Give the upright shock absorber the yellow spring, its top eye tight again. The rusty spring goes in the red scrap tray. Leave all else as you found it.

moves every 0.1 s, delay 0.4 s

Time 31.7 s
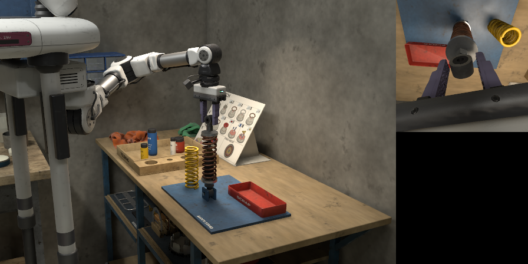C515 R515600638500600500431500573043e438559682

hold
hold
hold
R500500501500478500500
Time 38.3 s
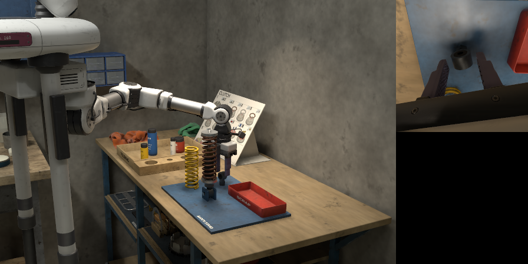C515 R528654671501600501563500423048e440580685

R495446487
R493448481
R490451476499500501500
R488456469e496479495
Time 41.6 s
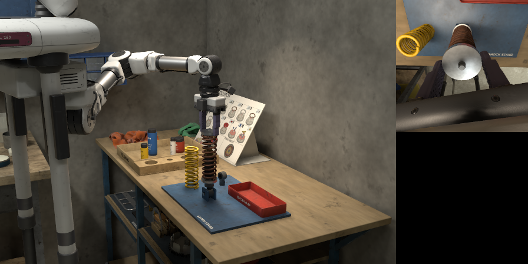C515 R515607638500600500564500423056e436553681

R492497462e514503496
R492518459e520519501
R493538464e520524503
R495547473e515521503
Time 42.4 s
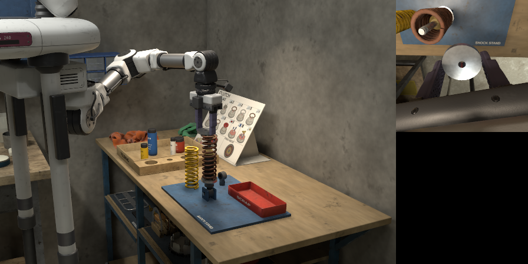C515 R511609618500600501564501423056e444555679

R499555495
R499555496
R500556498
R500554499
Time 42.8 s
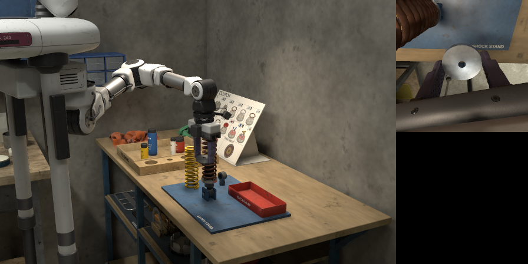C515 R510631614500600500564500423056e448564679

R500545500
R500534500
R500519500
hold
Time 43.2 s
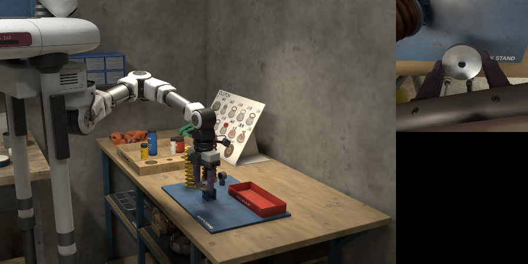C515 R509654612500600500563500423056e452574679

hold
hold
hold
R500505500
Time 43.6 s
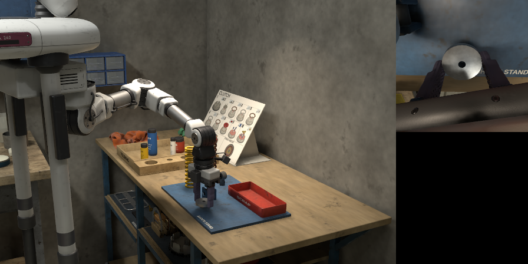C515 R509663612500600500564500423056e454579679

R500511501
R500514500
R501512500500500500514
R500507500
hold
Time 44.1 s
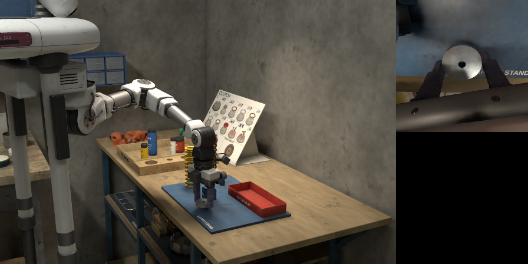C515 R509665612500600500563500423056e454580679

R500502500
hold
hold
hold
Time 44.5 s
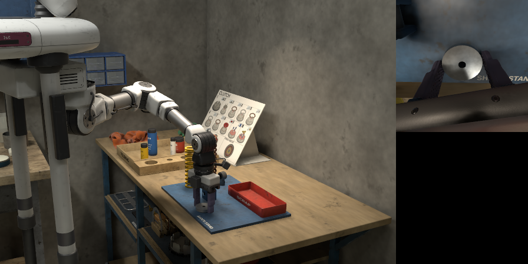C515 R509668612500600500563500423070e454582679

R500484500500500500503
R500468500e495486502
R500452500
R500445501
R500441502
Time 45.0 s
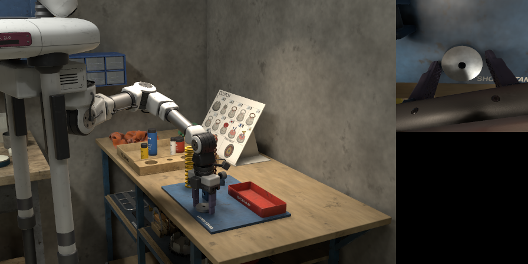C515 R509668612500600500564500423070e454581679

R500441503
R501441504
R501441507
R502441510
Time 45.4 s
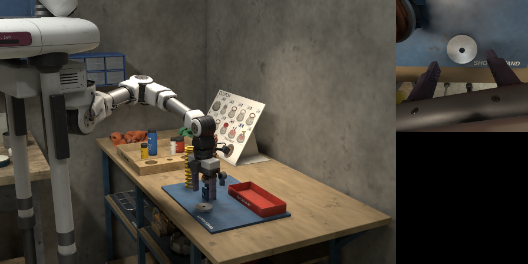C515 R509648613500600500564500423073e451571680

R502442513e487479499
R504445519
R505449525
R508459536
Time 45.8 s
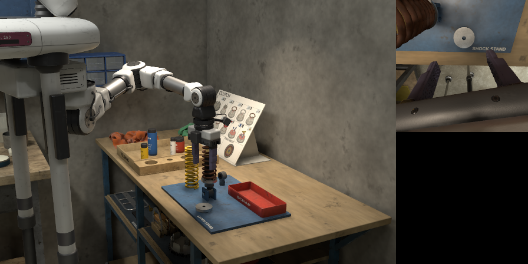C515 R510625615500600500563500423073e446559679

R509472543
R508493540
R506508529
R503511515
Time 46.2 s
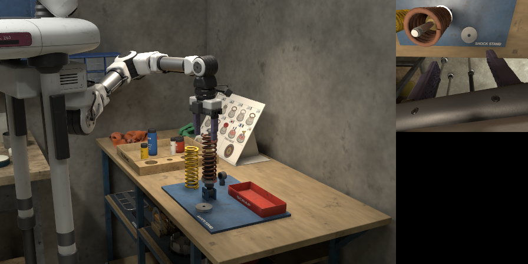C515 R512603623500600500564500423073e440552679

R502505505
hold
hold
hold
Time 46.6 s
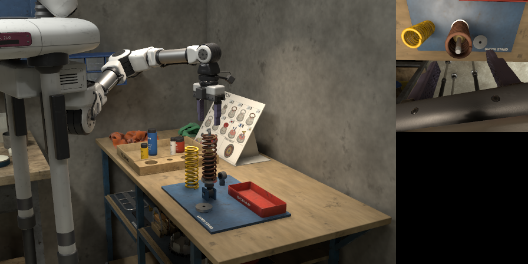C515 R515600638500600500564500423073e436554681

R500514500500500500491
R500529500
R500542500
R500546500e501524507
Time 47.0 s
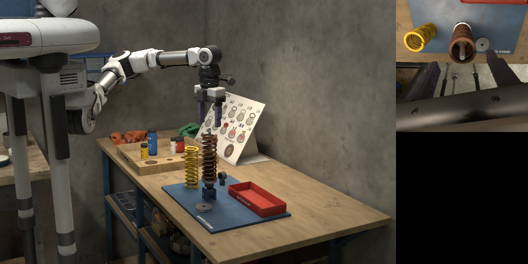C515 R515601638500600500564500423073e437554681

R500539500
R500528500
R500514501
R500505500
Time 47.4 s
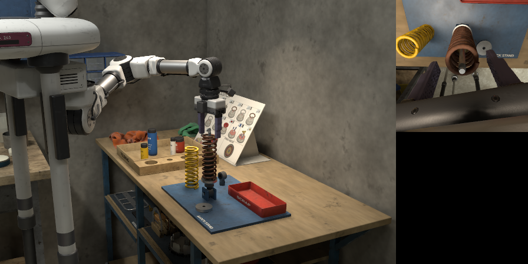C515 R515616638500600500564500423064e437561683

hold
R500499500500500500460
R500500500500500500460
R500500500500500500460
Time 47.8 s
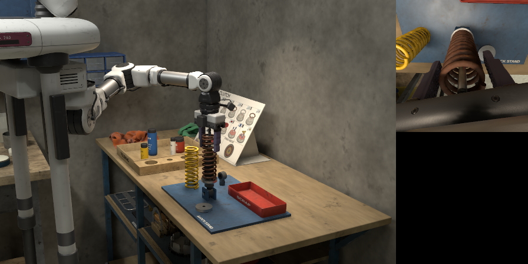C515 R515623638500600500564500423064e437565684

hold
R500500500500500500460
R500500500500500500490
R500500500500500500490
R500500500500500500490
hold
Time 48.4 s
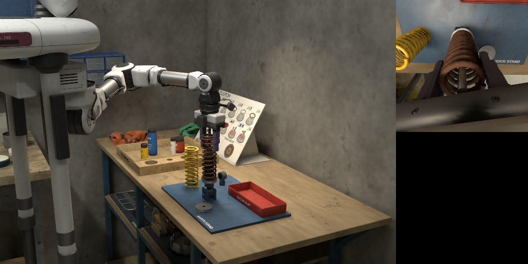C515 R515623638500600500563500423051e437565684

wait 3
R500488500
R500475500
R500461500
R499452499
R499447499
R500448499
R500449499
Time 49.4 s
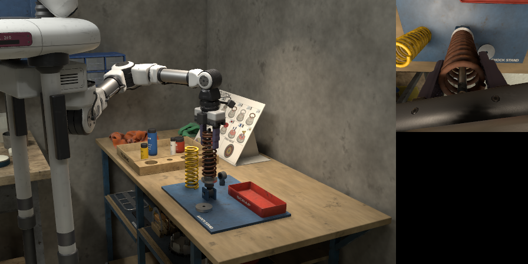C515 R515617638500600500563500423052e437561683

R500450499
R500449499e502481491
R501450499
R508450498
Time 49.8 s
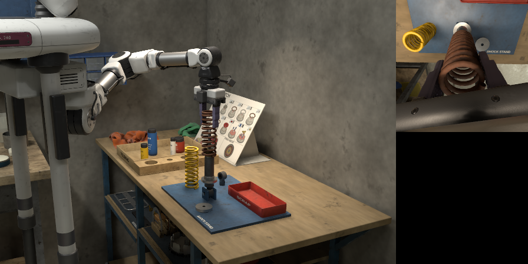C515 R515597638500600500564500423052e437551680

R518454496
R534468493
R547486491
R552505491
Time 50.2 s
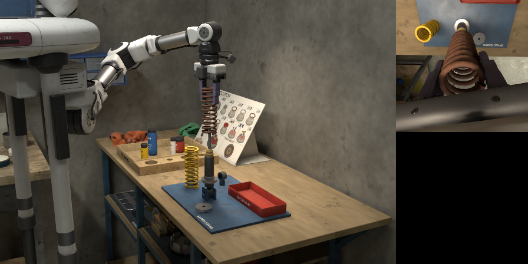C515 R515577638500600500564500423052e439543675

R550518491500500499500
R544530492
R537539494
R530546495
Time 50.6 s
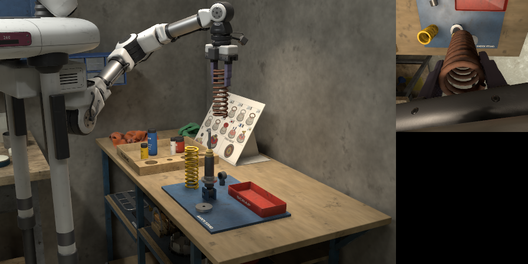C515 R530567635499600500564501423052e454539665

R524550496
R519553497
R514554499
R510555499
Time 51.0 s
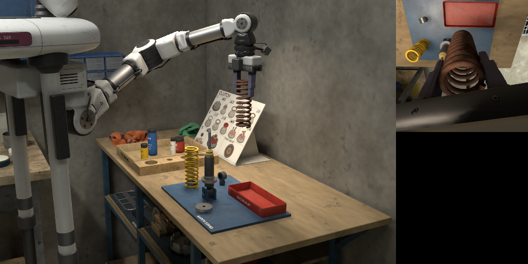C515 R547580632500600500563500423052e466546661

R508555499
R505554499
R504552500
R502544500e502525505
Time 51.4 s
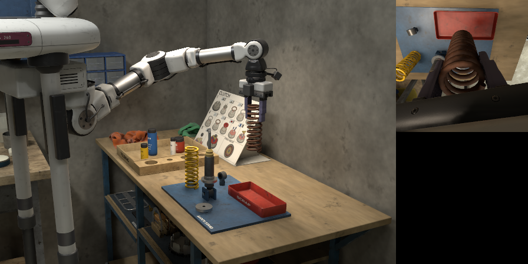C515 R554601631500600500564500423052e470556662

R501533500
R499517500
hold
hold
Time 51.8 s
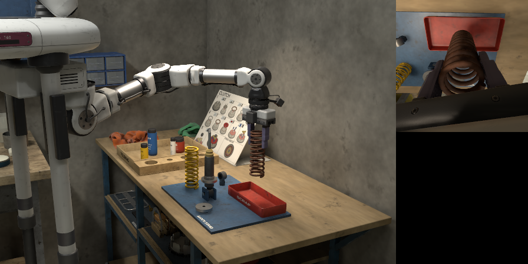C515 R556624630500600500563500423052e472567664

hold
hold
R499502495
R498508491
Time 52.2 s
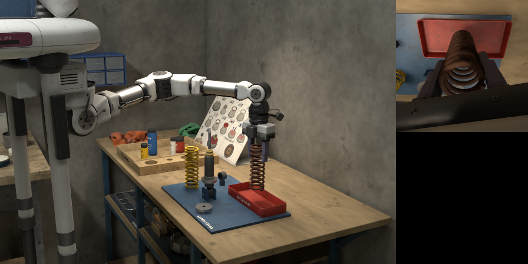C515 R556631630500600500563500423052e472570664

R498518492
R499524498
R500523500
R500517501500500500514
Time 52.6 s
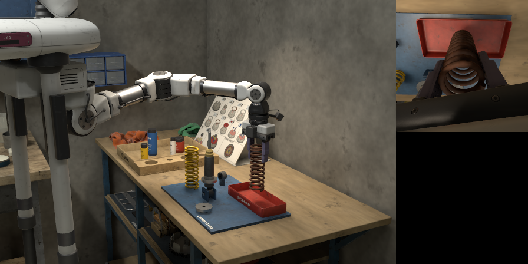C515 R556632628500600500563500423052e473570664

R500508500
hold
hold
hold
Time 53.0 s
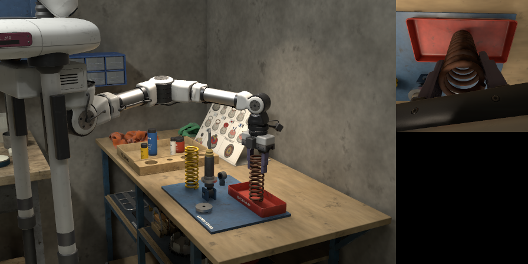C515 R556641628500600500563500423052e473575665

hold
hold
hold
R500486500
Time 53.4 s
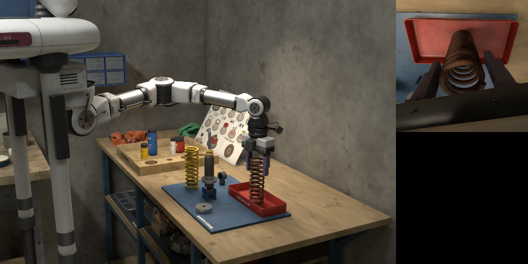C515 R556642628500600500563500423066e473575665

R500471500500500500507
R499455499
R496449500
R487452508
R474461517
R462474525
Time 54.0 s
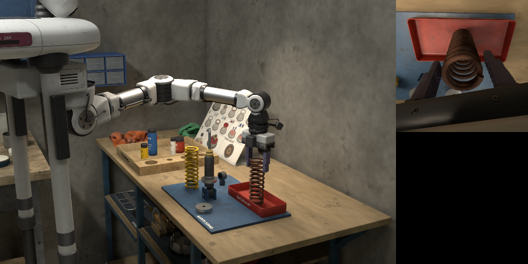C515 R556634628500600500563500423066e473570664

R456484528
R453493530
R453496531
R453499531e452501523
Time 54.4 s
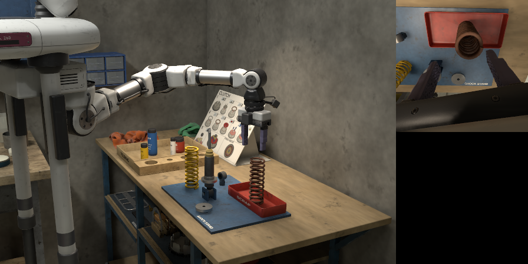C515 R549616632501600500563500423073e463561670

R452501531500500501500e451504520
R452504531
R453507531
R455512530
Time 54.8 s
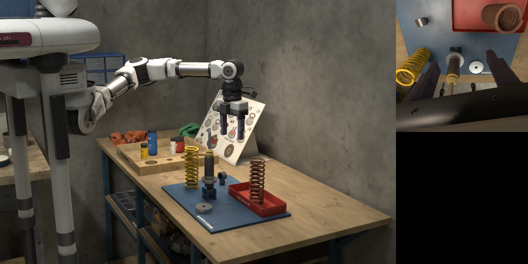C515 R530613644501600500563499423073e444559680

R458518527
R469524520
R481524512
R492517505
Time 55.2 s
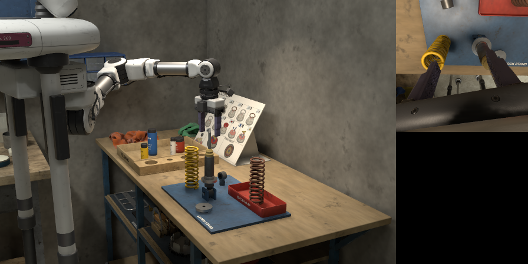C515 R511615657501600500563500423073e423562686

hold
hold
hold
R500511501500500501491
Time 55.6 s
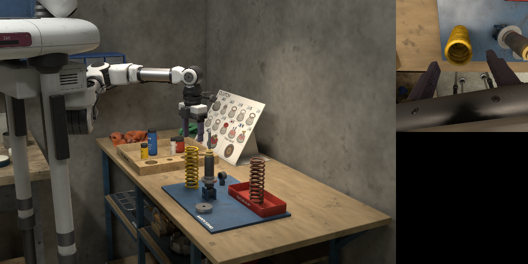C515 R500623664501600500563499423073e412566688

R499524501
R499536501
R499538501
R500533500
